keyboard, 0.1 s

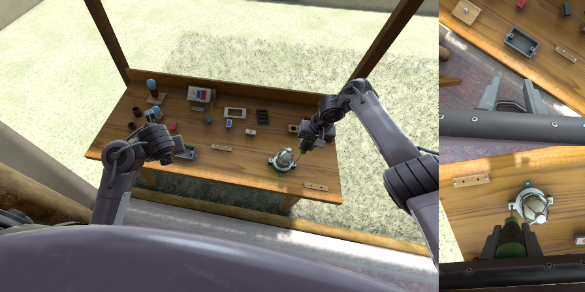R 332 662 417, 0 100 -1, -97 0 24, 29. L -166 567 334, -12 91 40, 96 0 29, 34. Base. Head 11 57. Camera 840, 0 84 54, 100 0 0

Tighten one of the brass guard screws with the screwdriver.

R> q12 x29
